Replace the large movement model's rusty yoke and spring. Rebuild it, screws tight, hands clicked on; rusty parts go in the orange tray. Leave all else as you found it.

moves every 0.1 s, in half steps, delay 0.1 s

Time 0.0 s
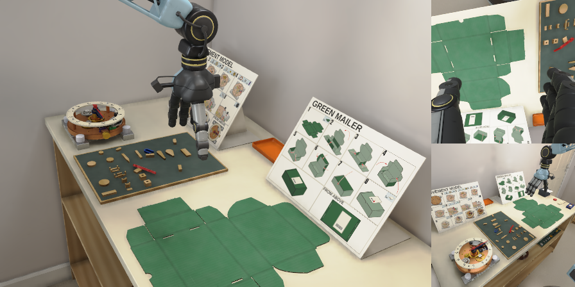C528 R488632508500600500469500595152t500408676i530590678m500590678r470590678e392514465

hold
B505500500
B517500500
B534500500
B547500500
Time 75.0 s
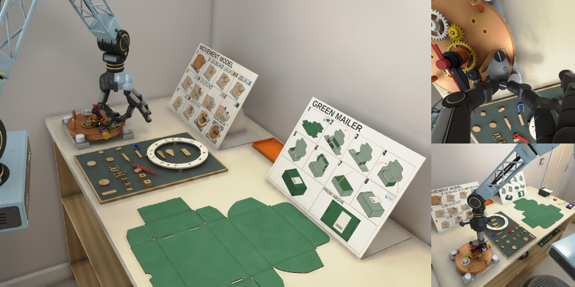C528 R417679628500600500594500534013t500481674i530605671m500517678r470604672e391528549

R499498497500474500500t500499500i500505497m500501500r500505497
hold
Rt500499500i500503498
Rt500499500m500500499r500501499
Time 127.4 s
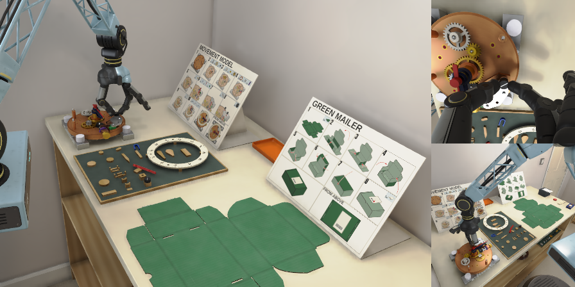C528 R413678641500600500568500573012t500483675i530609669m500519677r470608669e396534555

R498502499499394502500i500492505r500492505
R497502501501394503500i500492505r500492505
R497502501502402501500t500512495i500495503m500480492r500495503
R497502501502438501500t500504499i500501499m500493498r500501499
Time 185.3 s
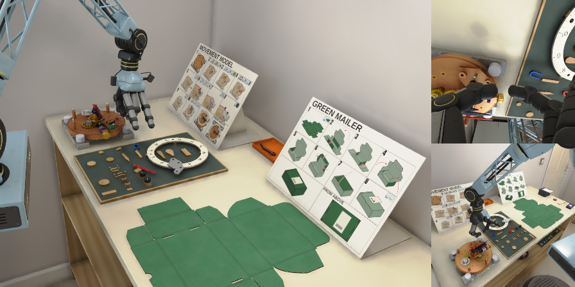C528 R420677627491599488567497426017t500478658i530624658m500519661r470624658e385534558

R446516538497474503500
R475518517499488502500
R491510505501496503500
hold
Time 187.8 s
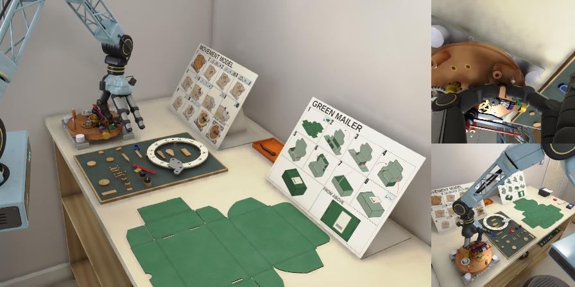C528 R410686634491598484579497438010t500481658i530617664m500515660r470617663e384540565

Ri500492505r500492505
Ri500492505r500492505
Ri500492505r500492505
Ri500492505r500492505
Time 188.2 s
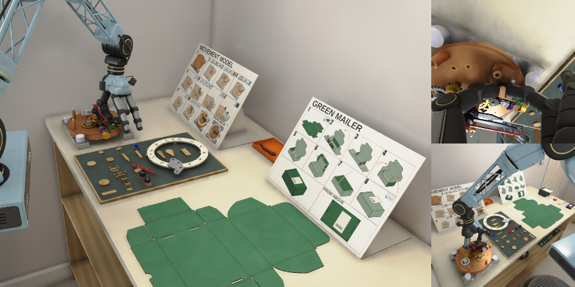C528 R410686634491598484579497438010t500481658i530607670m500515660r470608670e384540565

R500492500i500493504r500492505
R500486500
R502478501
R506474501i500498501r500499500
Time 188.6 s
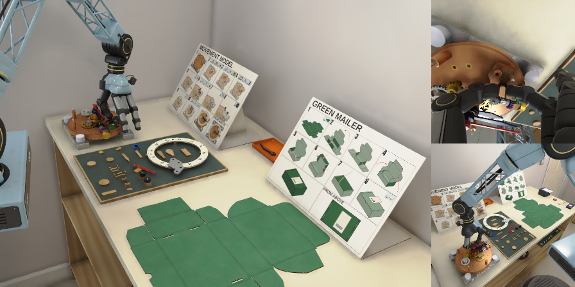C528 R410684634491598484579497438010t500481658i530600674m500515660r470600675e383539564

R512472503
R514472504
R510480502i500498501r500498501
hold
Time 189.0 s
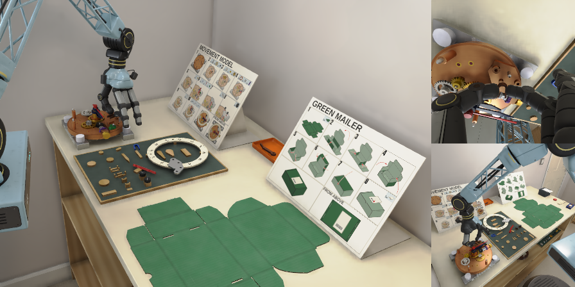C528 R412679635491598485579497438010t500481658i530599675m500515660r470599675e384537562

R503500499
hold
R500500500
R508492492501504498500
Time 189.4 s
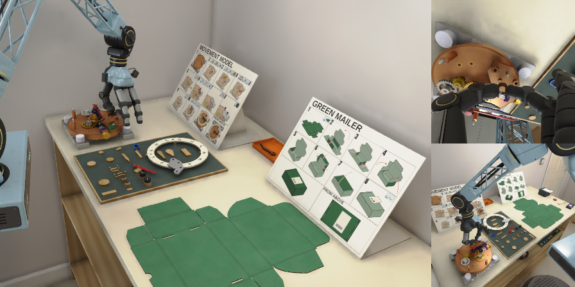C528 R413679635491598484579497438010t500481658i530597676m500515660r470597676e384537563

R525482478502514496500
R553480460504528495500
R579488439505542493500
R598496425507550490500
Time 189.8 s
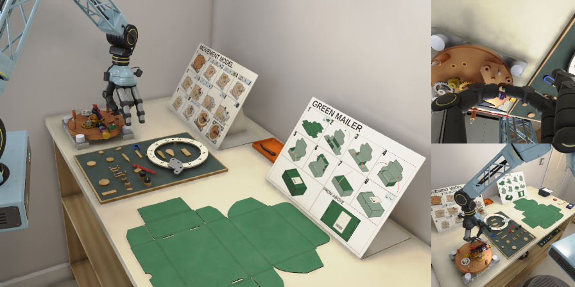C528 R419676630492599487570497428010t500481658i530597676m500515660r470597676e386533557

R603498420505554489500
R603498420504556486500
R603500420502556486500
R602500422499554487500
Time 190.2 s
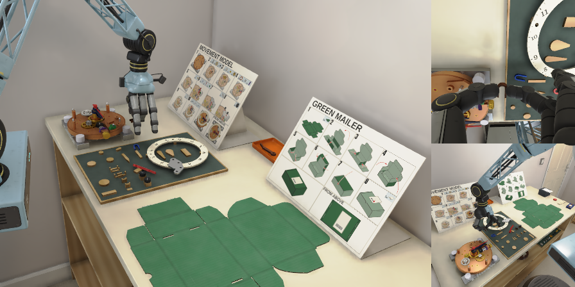C528 R440676614496600493538495407010t500481658i530597676m500515660r470597676e389529552

R602498422499554487500
R604500423497554486500
R602498422497554486500
R602498422495554487500
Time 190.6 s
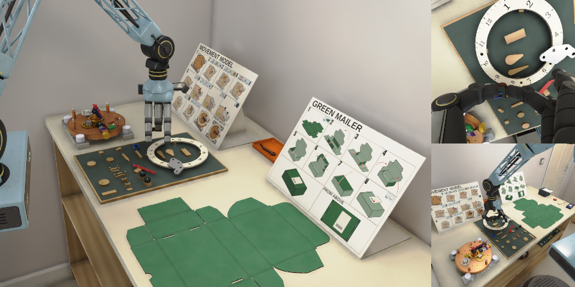C528 R461676599502600493500493400010t500481658i530597676m500515660r470597676e393529550

R602500422495554487500
R603500425493554486500
R602500427492554488500
R605500435491550490500
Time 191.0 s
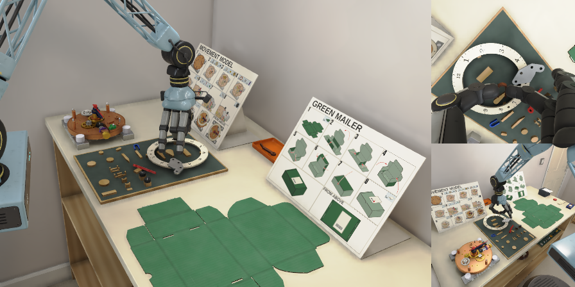C528 R482676583507599488462491408010t500481658i530597676m500515660r470597676e398534554

R608504447491546490500
R609506465492538492500
R607508486493530495500
R602510506495520496500
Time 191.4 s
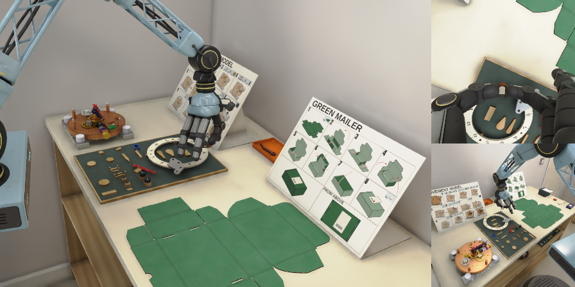C528 R504676574507598480435489425010t500481658i530597676m500515660r470597676e409545560

R596512525497512497500
R587512536499506497500
R582512538
R578514541
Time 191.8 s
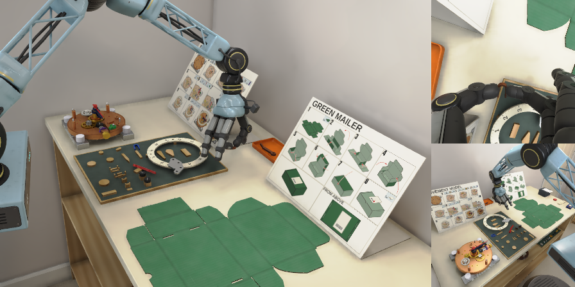C528 R523679579506597477429488431010t500481658i530597676m500515660r470597676e421559564

R577514544
R576514546
R577512544
R577510543
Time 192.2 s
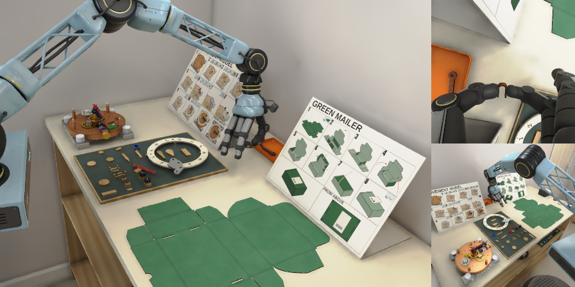C528 R538681588506597477429488431010t500481658i530597676m500515660r470597676e434575565

R577512543
R572512540
R563512536
R545508526
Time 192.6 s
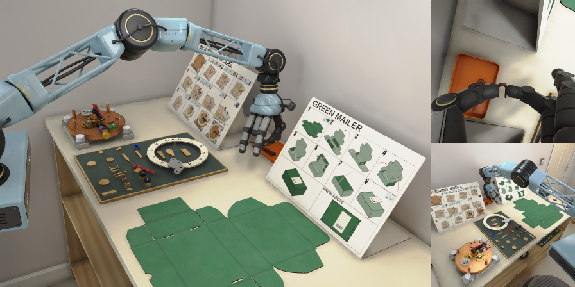C528 R553683596506597477429488431010t500481658i530597676m500515660r470597676e448594561

hold
R507500505
hold
hold
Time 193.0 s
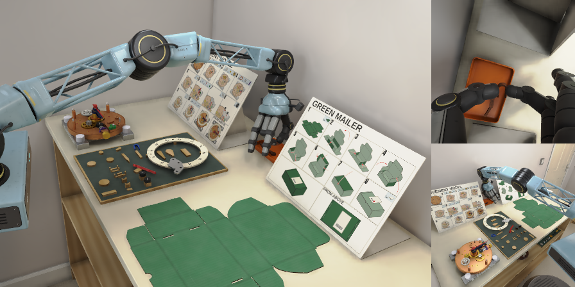C528 R557684599507597478429489431010t500481658i530597676m500515660r470597676e452600559

hold
hold
hold
R501498498
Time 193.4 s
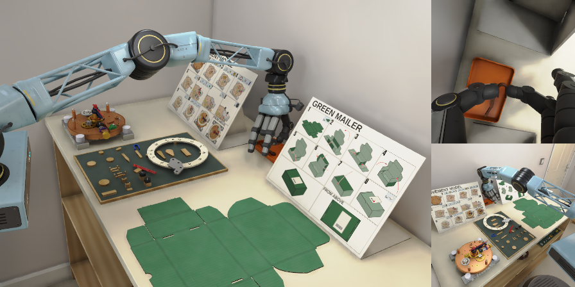C528 R557684599507597478429489431010t500481658i530597676m500515660r470597676e452599559

hold
hold
hold
R503516493
R507530484t500507496i500499500r500499500
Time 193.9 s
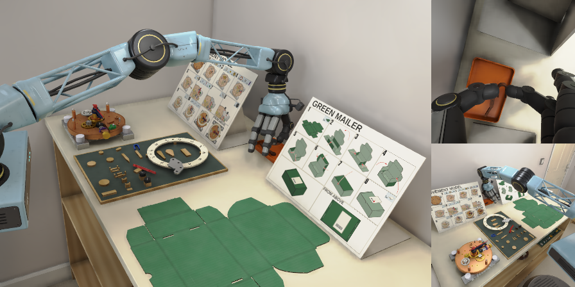C528 R557684598507597478429489431010t500481658i530597676m500515660r470597676e452599559

R509540480
R509536484
R504530491i500498500r500499500
R502524496
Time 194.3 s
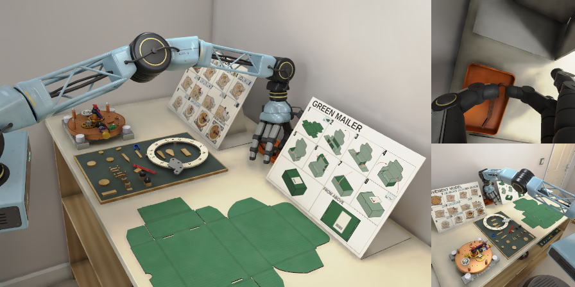C528 R559692595507597478429489431010t500481658i530596676m500515660r470595676e453602558

R500512500
hold
R500500500
hold
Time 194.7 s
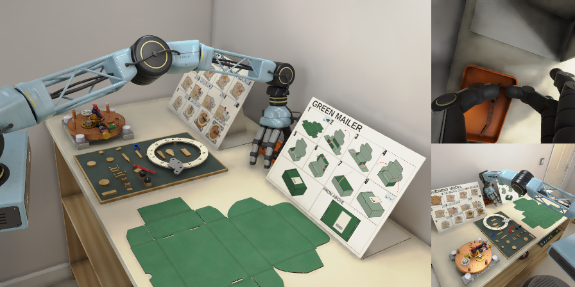C528 R559694595507597478429489431010t500481658i530594676m500515660r470594676e453603558

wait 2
Rt500505497m500493497
Rt500502499m500497499
Rt500499500m500501500
hold
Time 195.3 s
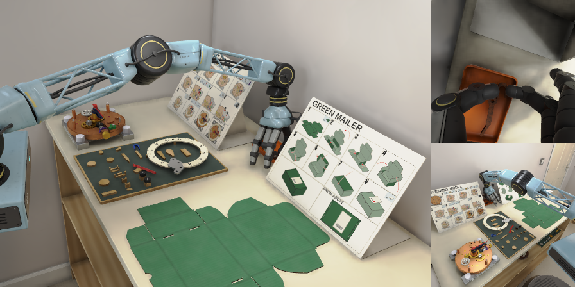C528 R559694595507597478429489431010t500481658i530594676m500515661r470594676e453603558

Rt500498500
Rt500497500i500507497m500503500r500507497
Rt500498500i500519490m500504500r500518490
Ri500518490r500520489
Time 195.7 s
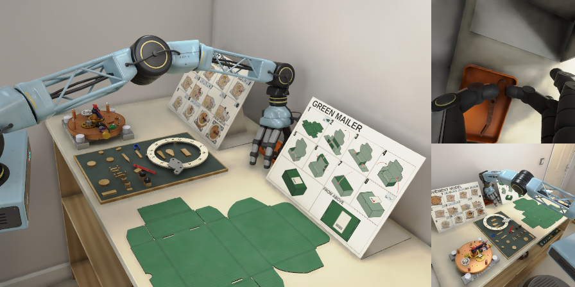C528 R559694595507597478429489431014t500479658i530597675m500516660r470598675e453603558

Ri500516490r500519488
Ri500514490r500514489
Ri500511492r500509492
Ri500508493r500506495
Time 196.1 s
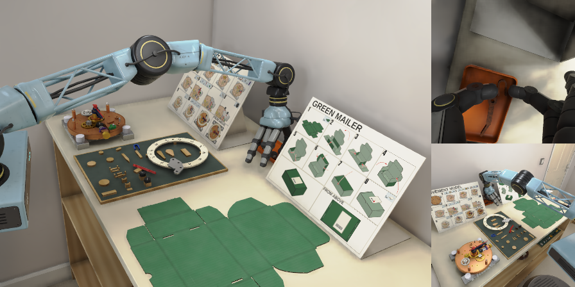C528 R559694595507597478429489431017t500479658i530619662m500519660r470619661e453603558

Rr500504497
Ri500502498
hold
hold
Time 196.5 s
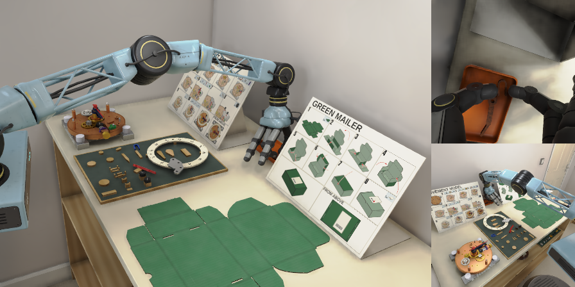C528 R559694595507597478429489431017t500478658i530624657m500519660r470625657e453603558

R499480502t500501500m500499500
R496462505
R481448509
R464452506
R449468493
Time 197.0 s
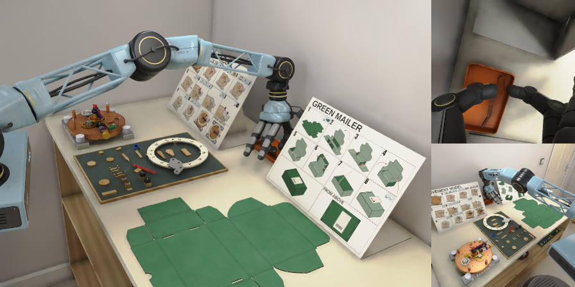C528 R557687596507597478429490431016t500479658i530624657m500518660r470625657e449595560

R440484474
R433492460
R422492455
R411492450
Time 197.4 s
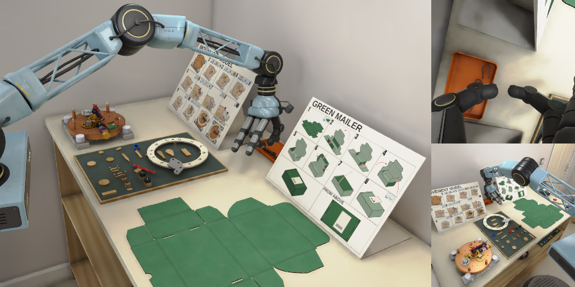C528 R542684590507597479429490430016t500479658i530624657m500518660r470625657e436576564

R405492447
R404492445
R402492449499498502500
R400492454499490502500
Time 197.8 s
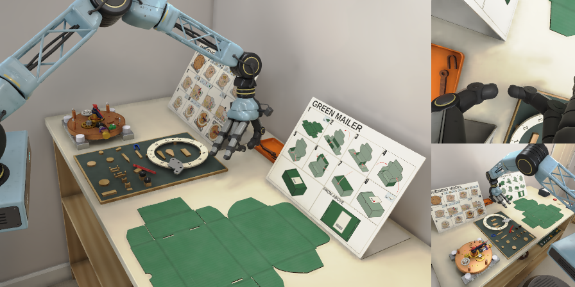C528 R526683580508597479429490430016t500479658i530624657m500518660r470625657e421558564

R395492465501474503500
R390494478500458504500
R389494495502442505500
R395496511503430508500
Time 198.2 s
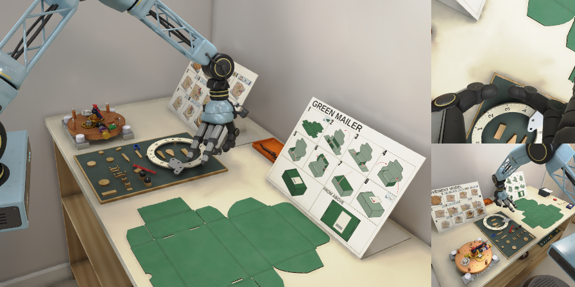C528 R504681574511598482446491416016t500479658i530624657m500518660r470625657e407542558

R407498523502424510500
R418500527502424510500
R424500534502424510500
R428498534501422512500
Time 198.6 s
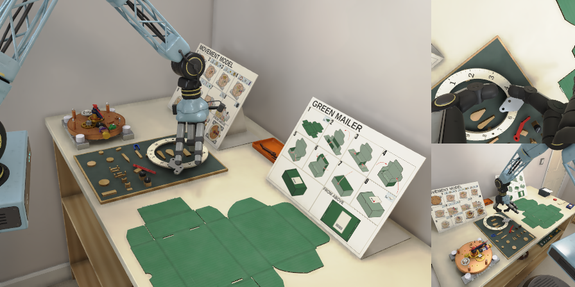C528 R486681579513599491496491400016t500479658i530624657m500518660r470625657e402531548

R430498535500422511500
R431500538500422511500
R429500539498424510500
R429500537498424510500
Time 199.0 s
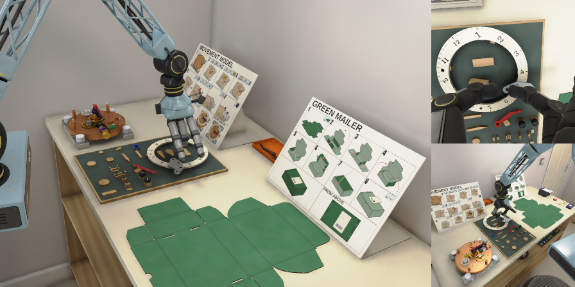C528 R471681586510599496550492414016t500479658i530624657m500518660r470625657e402526542

R429500537496424509500
R430500535494422508500
R431498538494422508500
R429500537492422508500
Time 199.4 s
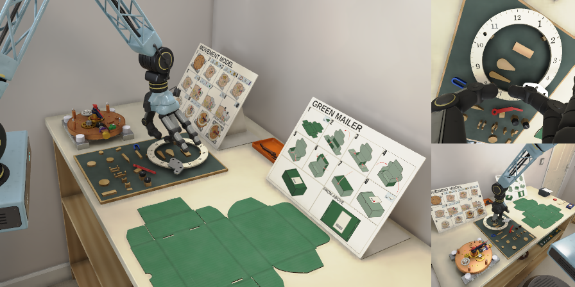C528 R457681593506600497588493453016t500479658i530624657m500518660r470625657e402524539

R430500539493424506500
R429502539491424505500
R431510538492426503500
R438522532493432501500
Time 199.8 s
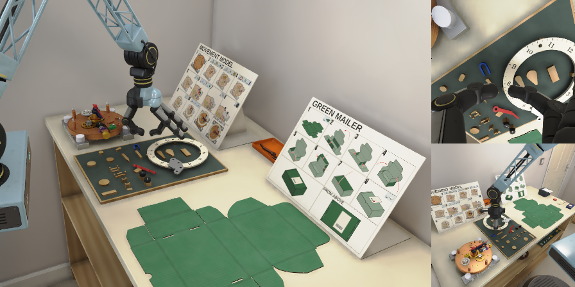C528 R443681601505600494600495506016t500479658i530624657m500518660r470625657e400525541

R458538521495456502500
R481544509497480501500
R497532501
hold
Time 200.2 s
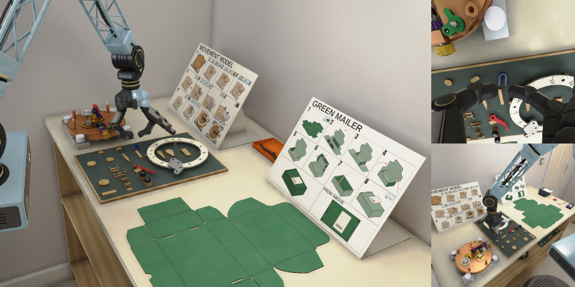C528 R436689605506599492594496533016t500479658i530624657m500518660r470625657e401529546

hold
hold
hold
hold
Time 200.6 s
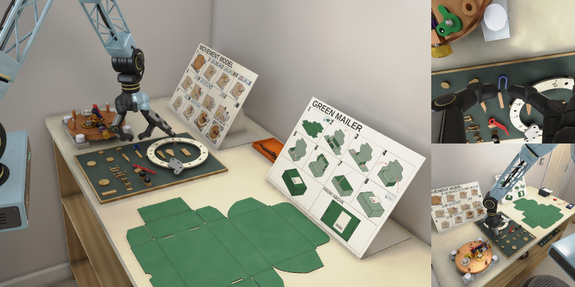C528 R436689605506600492595496532016t500479658i530624657m500518660r470625657e401529546

R500512500
R501522503
R501528503
R499524502
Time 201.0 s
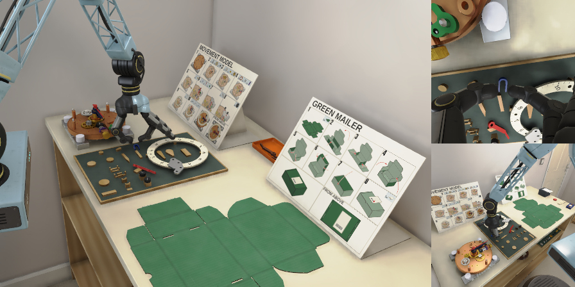C528 R436693605506600492595496532016t500479658i530624657m500518660r470625657e402531548

R499520497
R500516500
hold
hold
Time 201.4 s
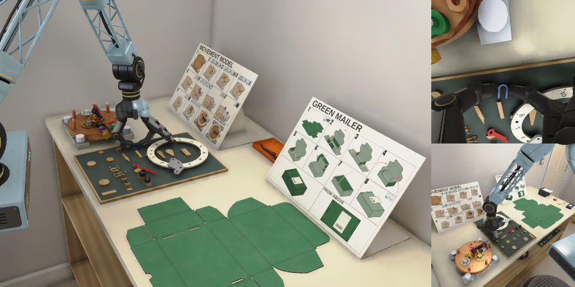C528 R436696605506600492595496532016t500479658i530624657m500518660r470625657e402533550

hold
R501500498t500503500m500496500
Rt500505500m500495500
Rm500495500
Rt500500499m500499499
